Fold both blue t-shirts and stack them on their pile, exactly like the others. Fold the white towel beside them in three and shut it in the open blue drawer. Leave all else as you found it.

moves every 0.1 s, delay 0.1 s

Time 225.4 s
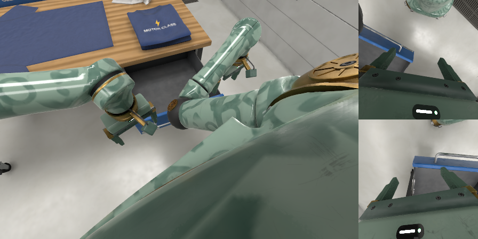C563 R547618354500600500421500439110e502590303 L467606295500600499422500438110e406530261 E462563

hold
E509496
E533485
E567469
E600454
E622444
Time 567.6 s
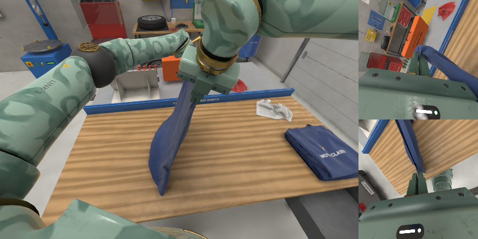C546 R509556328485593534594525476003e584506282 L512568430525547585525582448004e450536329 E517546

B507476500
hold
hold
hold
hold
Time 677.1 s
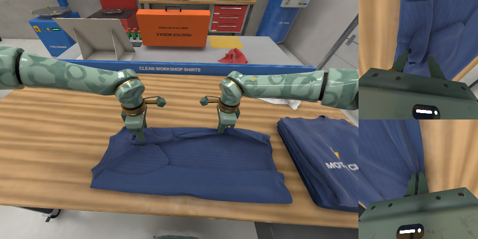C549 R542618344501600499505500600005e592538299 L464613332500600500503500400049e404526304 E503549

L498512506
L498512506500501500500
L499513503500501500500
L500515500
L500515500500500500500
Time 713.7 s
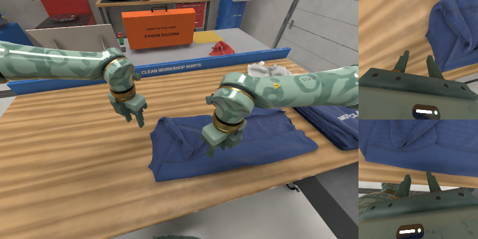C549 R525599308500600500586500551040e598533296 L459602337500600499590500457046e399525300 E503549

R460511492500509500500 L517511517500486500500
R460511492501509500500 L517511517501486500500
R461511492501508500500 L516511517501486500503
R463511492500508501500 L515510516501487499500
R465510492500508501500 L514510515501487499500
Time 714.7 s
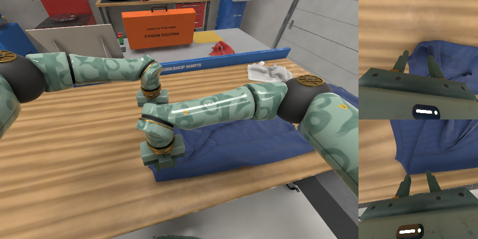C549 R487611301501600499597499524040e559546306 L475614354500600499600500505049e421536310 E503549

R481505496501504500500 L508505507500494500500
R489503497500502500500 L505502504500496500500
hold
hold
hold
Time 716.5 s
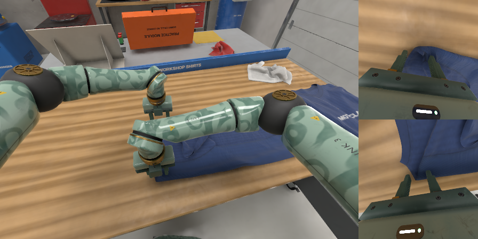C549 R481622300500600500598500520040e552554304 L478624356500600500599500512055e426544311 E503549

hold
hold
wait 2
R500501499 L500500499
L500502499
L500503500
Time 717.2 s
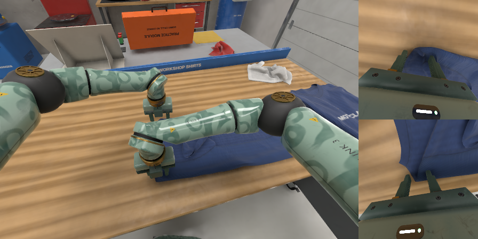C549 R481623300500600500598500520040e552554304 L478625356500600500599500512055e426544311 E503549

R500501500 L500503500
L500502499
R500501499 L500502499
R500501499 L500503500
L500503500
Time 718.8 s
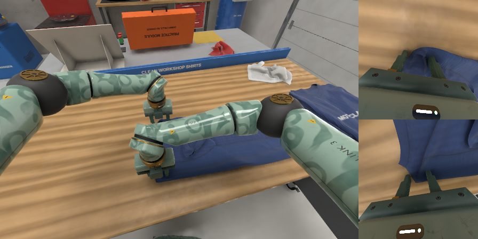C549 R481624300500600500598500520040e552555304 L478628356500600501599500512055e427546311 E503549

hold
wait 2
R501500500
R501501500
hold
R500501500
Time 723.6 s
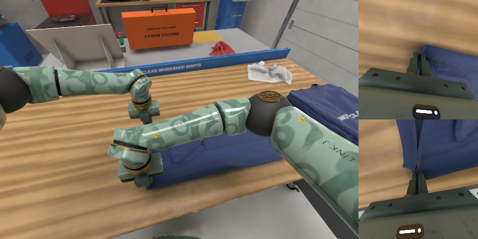C549 R473619292500600499598500519003e544553303 L465622348501600500599499517007e411541307 E503549

R490499491 L485498490500498501500
R494499494 L491499494
hold
hold
R500500499
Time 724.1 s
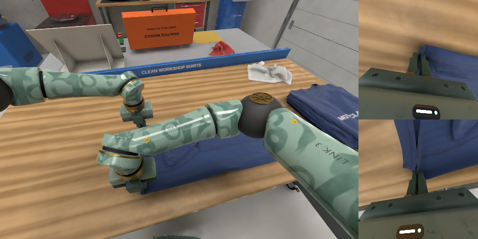C549 R469618289500600499598500519003e539553302 L460622345500600500598500519007e405540305 E503549

L500499499
hold
hold
hold
R505489500 L504489500
R509479501501499500500 L507478501500499500500
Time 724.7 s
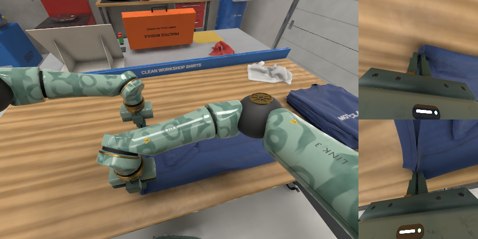C549 R469618288500600499598500519003e539553302 L460622345500600500598500519007e405540305 E503549

R512474501 L509473501
R512474501500499499500 L509474500500499500500
R511475501 L508474500499499500500
R510476501500498499500 L507475501499498499500
R511475501 L508474501
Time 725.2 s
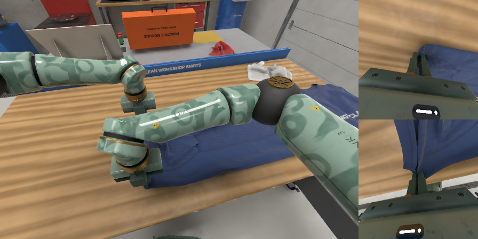C549 R475605289500600500598500521003e545545305 L464609345500600500598500521007e407533305 E503549

R512475501 L509474501500499500500
R513474501500499500500 L511474501
R515474502 L512474502500499500500
R515474502499499500500 L512474502
R515475502 L513473502500499500500
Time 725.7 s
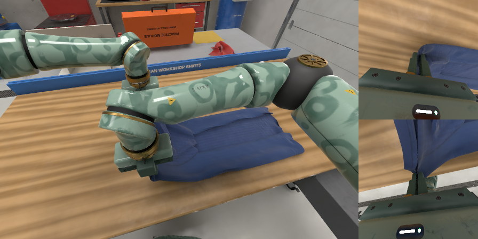C549 R482592290500600501597500523003e552535306 L469595346500600499597500523007e410526306 E503549

R515474502500499499500 L513474502500498500500
R515474502500498499500 L513474502
R516474502 L512474502500499500500
R514476502500499500500e515488498 L512475502
R509485500 L508484501
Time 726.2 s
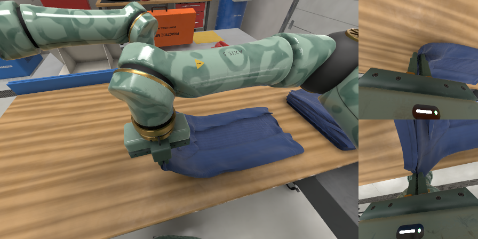C549 R490578291500600500597500526003e560526305 L476581348501600499597500525007e417518307 E503549

hold
L499500500
R499500500
hold
hold
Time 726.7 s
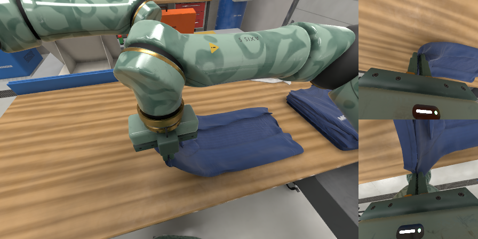C549 R492574292500600500597500526003e563525305 L478577348501600499597500526007e419516307 E503549

hold
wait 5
B501498500
B503492500
B506483500
B509473500
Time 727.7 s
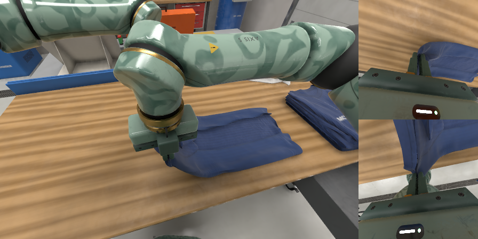C549 R492574292501600501597499526003e563525305 L478577348501600499597499526007e419516307 E503549

B512464500
B515457500
B517451500
B519445501
B521440501
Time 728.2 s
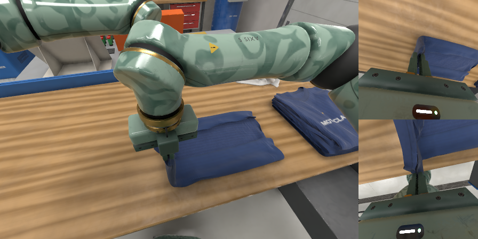C549 R492574292500600501597500526003e560525304 L478578348501600499597500526007e416516306 E503549

B522437500
B522436500
B522435500
B522436500
B522438500
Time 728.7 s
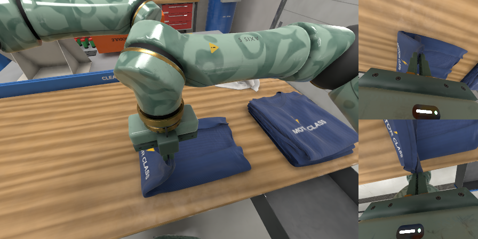C549 R492574292500600501597500526003e559525304 L478577348501600499597500526007e415516306 E503549

B521441500
B519446500
B516453500
B514460501
B511467501
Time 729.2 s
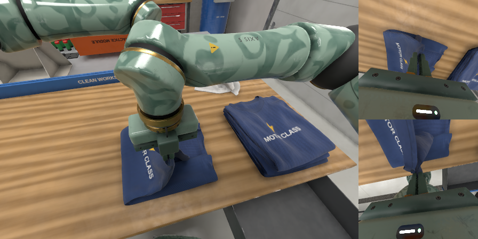C549 R492574292500600500597500526003e560525304 L478577348500600499597500526007e416516306 E503549

B508475500
R499499499 B505485500
B503494500
hold
hold
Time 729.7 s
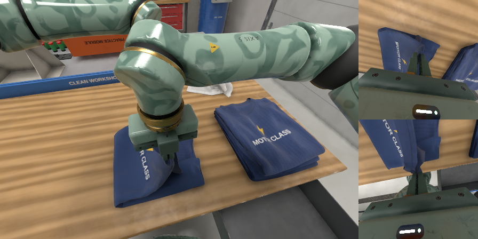C549 R492574292500600501597500526003e563525305 L478577348500600499597500526007e419516307 E503549

hold
hold
hold
hold
hold
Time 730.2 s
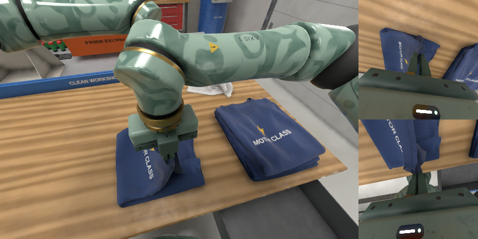C549 R492574292500600501597500526003e563525305 L478577348501600499597500526007e419516307 E503549

hold
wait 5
R503502501500500501500 L504501492501500502500
R507504502499500503500 L508502484502500503500
R509504503498500504500 L510502480502500504500
R509504503499500504500 L510502480501500504500
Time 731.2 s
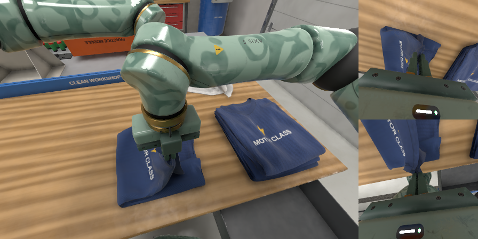C549 R494575292498600500597502526003e566526305 L480578345498600501597502526007e419516307 E503549

R508505504499500504500 L509503481501500504500
R508506504499500504500 L509505483502500504500
R510510503499500505500 L511510490502499505500
R513514503498500506500 L512515497502500506500
R515517504498500507500 L513517500502500506500
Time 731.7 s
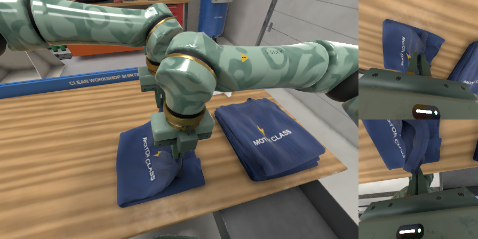C549 R498579295490599498596510526003e575532305 L485581337490599504596509526007e424515308 E503549

R515518504498500507500 L512518501502500506500
R515518503498500506500 L512518501502500506500
R514518503498500507500 L512518502503500507500
R513519502498500509500 L510520503503500507500
R512521501498501510500 L508522505503500508500
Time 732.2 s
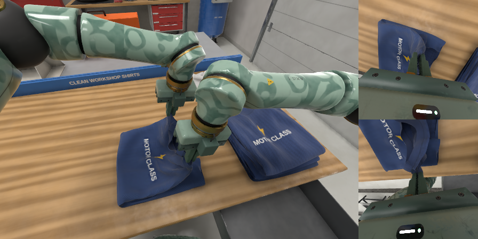C549 R506589297478597494594523525003e590544300 L492591337478597508595519526007e437518310 E503549

R512522500497501510500 L507523506503500508500
R512523499497500510500 L507523506504500509500
R511523499497500511500 L507524506504500509500
R511522499497500511500 L507524507503500509500
R510522498497501512500 L505524511503500509500
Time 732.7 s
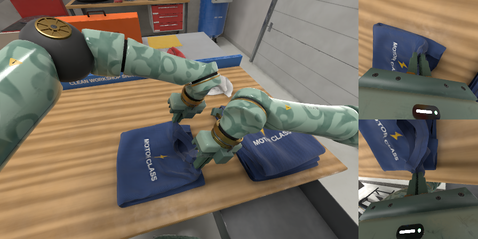C549 R513601297460591489588542523003e605557288 L495604341463592514590533528007e453525310 E503549

R508523496497501513500 L503524515504500510500
R508524495497500514500 L502524517505500511500e532532491
R508522495497500513500 L503522516505500510500e528536489
R505514496498501508500 L501514509503500506500
R501505498 L500504503
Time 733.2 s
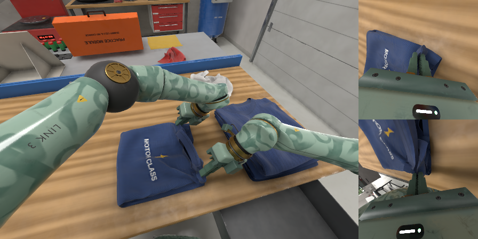C549 R518614296440578484576562520003e616567273 L498617348446582519583547531007e470540306 E503549

hold
hold
hold
hold
hold
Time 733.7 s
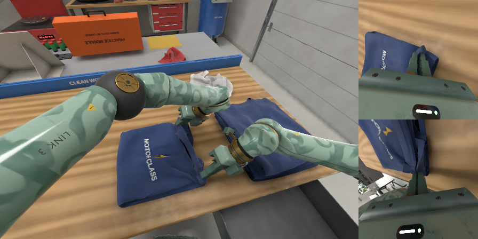C549 R518615296438577484574564519003e616568271 L498618349445581520582548531007e471542305 E503549

hold
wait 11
R503507500499499501500 L504508501
R507514501499499501510 L508515501500500500504e511522492
R507511501500499500507 L508512500e508519494
R504503501501500500507 L504504500501500500511e504507497
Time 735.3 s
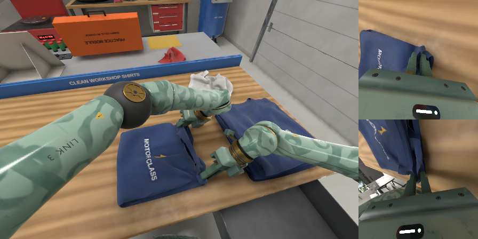C549 R520619296438576483574565520013e617569270 L500622349445581520582548531011e474547303 E503549

R501499500500500500500 L502499501
R502498501500500499511 L503498501
R509499502501500497500 L508499502499501496500
R516500504501500495512 L513500503497501493500
R519500505502500494500 L515499504497500492500
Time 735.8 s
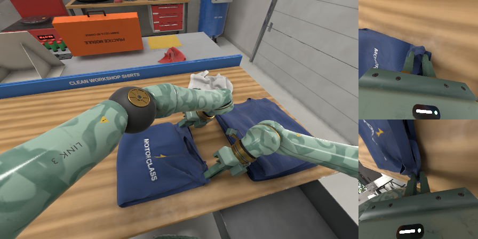C549 R523619297440578484576562520022e618568270 L503622350448583520584545530022e476549302 E503549

R518499505502500493500 L515499503497500491503
R511492504502500491500 L509493500497500491500
R502486503503500490500 L502486497497500492500
R497482502503499489500 L498482495497500492497
R498481502503499489500 L497482494497500492500
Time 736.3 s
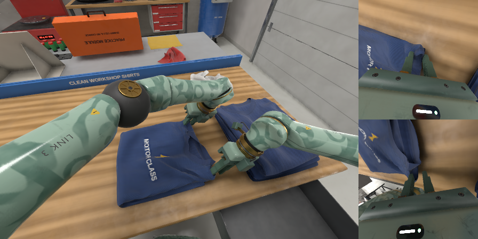C549 R529615299453587487584549523022e619563271 L508618350461591514590534528023e473546303 E503549

R498481502503500489500 L498483494497500492500
R498482502503500489500 L498482495497500492500
R498481502503500489500 L498482495497500493500
R498482503502500490500 L498483495498500493500
R499489502501500494500 L499490496499500496503
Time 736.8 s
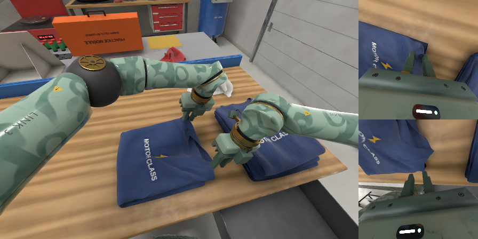C549 R528605300471595492592530525022e613555282 L507609348475596510594522527022e460538309 E503549

L500496498499500499500
L501500499499500500497
hold
hold
hold
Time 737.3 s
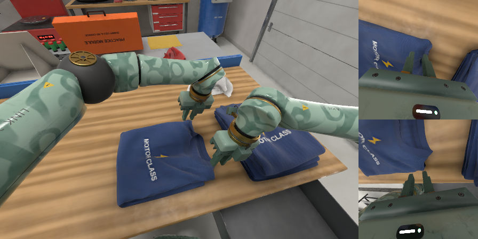C549 R528603301474596493593527525022e611553284 L507607347477597509594520526022e456537310 E503549

R500499499
hold
L500499499500500500503
hold
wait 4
R499501499500503499500 L499501500500503499500
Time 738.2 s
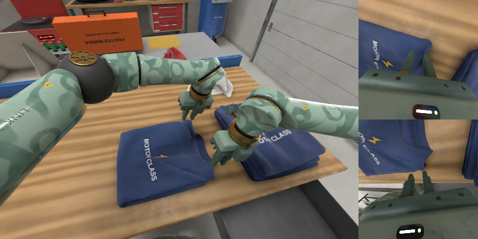C549 R528603301474596493593527525022e611553284 L507607347477597509594520526025e456537310 E503549

R498501499500506499503 L499501500499506499503
R497502499500508499500 L499501501498508499500
R497502499500509499504 L500501501498509498500
R497502499499510499500 L499502501498510498500
R497502499499511499500 L498502501498511498503
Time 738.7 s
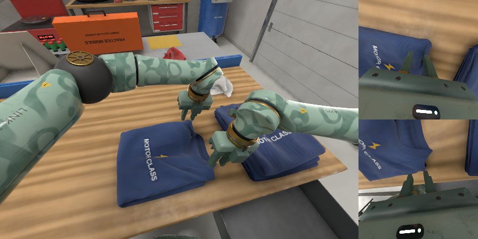C549 R527604301475597495596525514028e610554285 L507608347480598509597518515028e455537311 E503549

R497502499500512499500 L499502501497512498500
R497502499500512499505 L499502500497513498500
R497503499500513499500 L499502501497514498500
R496503499500514498500 L499502501497514497504
R496503499500515498500 L499503501497514497500
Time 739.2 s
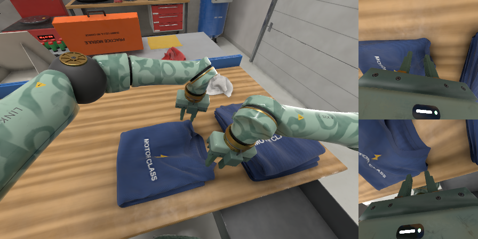C549 R525605300476597500597524492033e609556285 L506610348486599507599515491031e451538311 E503549

R496503499499515499505 L499503500497515497503
R496503499499515499500 L499503501497516497500
R496503499500516498504 L499503501496516497500
R496503499500517498500 L498503501496516497500
R496504498500516498500 L498502500497516497505
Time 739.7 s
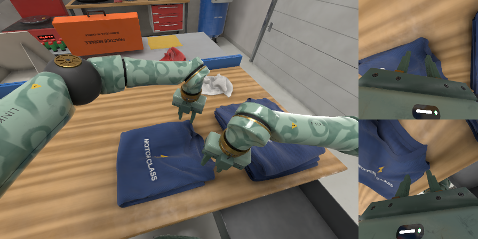C549 R523607300479598506591522464042e606559287 L505611349493600504593508463038e448539312 E503549

R496504498500516499500 L498502500497516497500
R496503499499516499505 L499503501497516497500
R497503499499516498500 L499503501496516497500
R497504499500516498503 L498503501496516498505
R496503498500516498500 L498503500497516498500
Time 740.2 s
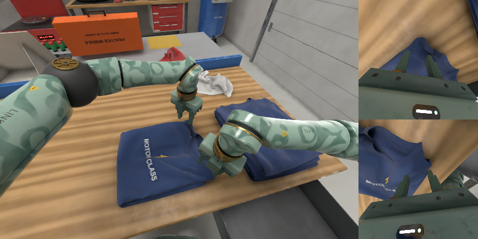C549 R521609300484598510576519437047e602563288 L505613349499600498577499436043e446541312 E503549

R497503498500515499503 L498502499497515497500
R497503499500515499500 L498502500497515497500
R497503499499514498500e492497506 L498502501497514497504
R497503499499514498500e492492508 L499502500497513498500
R497502499500513499504e493491508 L499502500497513498500
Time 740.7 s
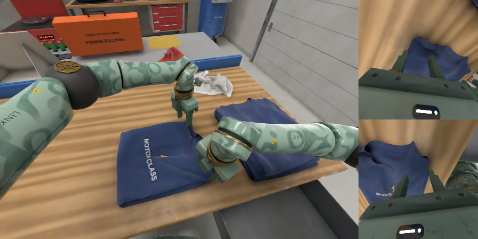C549 R520611299489599513555517418053e597565291 L504615350503600492556491417052e446542312 E503549

R498502498500512499500e494492508 L499502500497512498500
R498502498500511499500e493492507 L498502500498511498503
R497502499500510499500 L498502500498510498500
R498502499499509499503 L498501500498510498500
R498501499499509499500 L499501500498509499500
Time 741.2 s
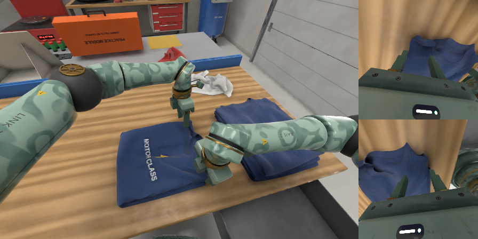C549 R518613299494599515536516408057e594561294 L503616350504599486536485408055e448544311 E503549

R499501499500508499500 L500501500499507499500
L500500500499504499500
hold
hold
hold
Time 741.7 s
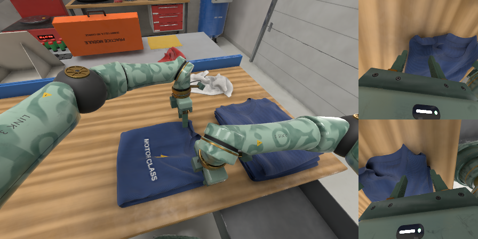C549 R518613299496599515526515405060e592562295 L503617350505598483525482405055e449544311 E503549

R498504497 L498504499
R497508495 L497508498
R497509494500500501500 L497510499501500500500
R497509494e498501500 L497510499
R499509496e498498501 L498509499
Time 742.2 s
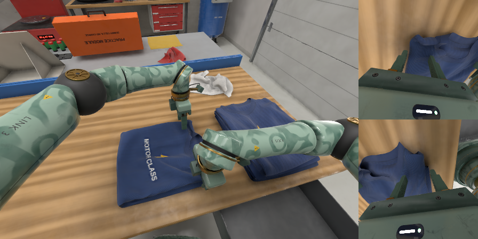C549 R517617297496599515526515405060e591564294 L502620350505599484525483405055e448546311 E503549

R500508499e499498501 L499508499
R500508500 L500508500
R500508500 L500507500
R500505499 L500504499
hold
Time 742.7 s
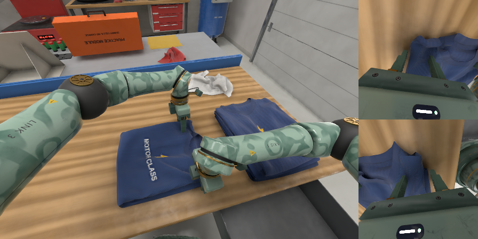C549 R516621296495599515526515405060e590564294 L501625350505599483525483405055e449549311 E503549

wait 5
R500500500 L500501500
R500501500 L500502500
R500502499 L500503499
L500503499
L500503500
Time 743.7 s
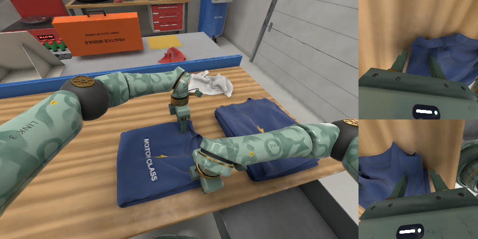C549 R516622296495599515526515405060e591565294 L501626350505599483525483405055e449549311 E503549

R500501500 L501503500
L501503499
R500501500 L500503499
hold
hold
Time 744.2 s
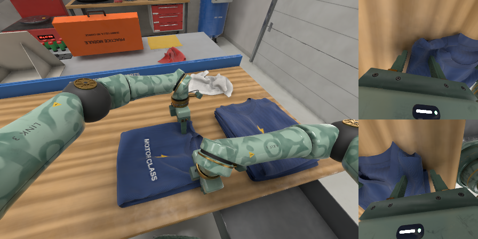C549 R516623296495599515526515405060e591565294 L501627350505599484525483405055e450550310 E503549

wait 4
R500501499 L499502500
hold
R500501500 L499503500
R500501500
R500502500
hold
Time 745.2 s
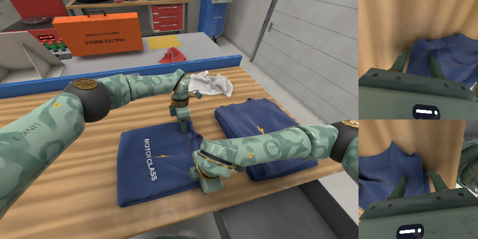C549 R516623296495599515526515405060e591566294 L501627350505599484525483405054e450551311 E503549

R500501500
R500501500
hold
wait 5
R500501500
hold
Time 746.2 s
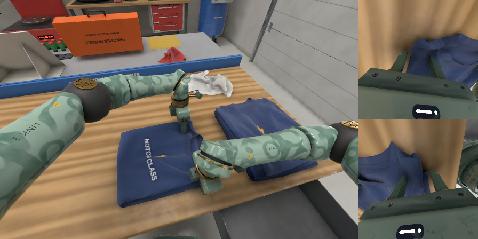C549 R516624296495599515526515405060e591566294 L501627350504599484525483405054e450551311 E503549

R500502500
hold
hold
R500501500
R500502500
hold
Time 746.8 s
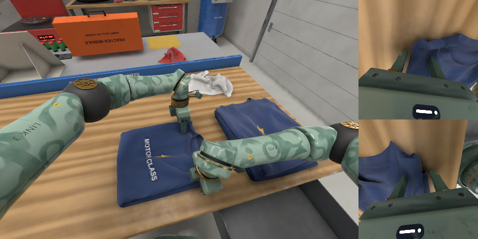C549 R516625297495599515526516405060e591566294 L501627350504599484525483405054e450551311 E503549

hold
hold
hold
hold
hold
R500502500
L499504500
hold
R500502500 L499503500
hold
hold
hold
R500503500
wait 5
R500502500500501500494 L500503499499500500495
R499502501501501500500 L500503498498500500500
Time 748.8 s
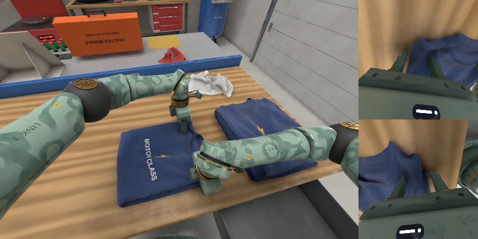C549 R516625297495599515526516405060e591567294 L501627350504599484525483405054e450551311 E503549

R499502503502500500489 L500503497498500499494
R499502503502500501500 L501503496497500499500
R499502502502500501490 L501503496497500499490
R499502503502500500490 L501503495497500500490
R500502502501500500494 L500503497497500500495
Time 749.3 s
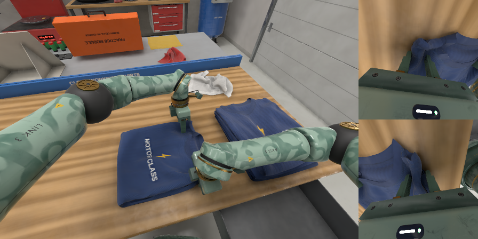C549 R516625298494598519525520405038e591567294 L502627349505598481525480405034e451551310 E503549

R500502502501500501500 L500503496497500499500
R500502501502500501492 L501503496498500499493
R500502502502500500500 L501503496497500499500
R500503502501500500493 L500503497497500500493
R500503503501500500500 L501503496498500500500
